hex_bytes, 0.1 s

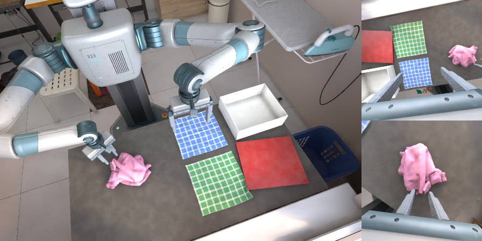R -402 948 398, 0 100 0, -67 0 -74, 45. L -8 728 442, 0 100 0, -96 0 -28, 128. Base. Camera 1048, -6 85 53, 100 7 0

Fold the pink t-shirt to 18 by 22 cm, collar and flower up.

7F07F6840800800800BFD800800800800800800000800800800
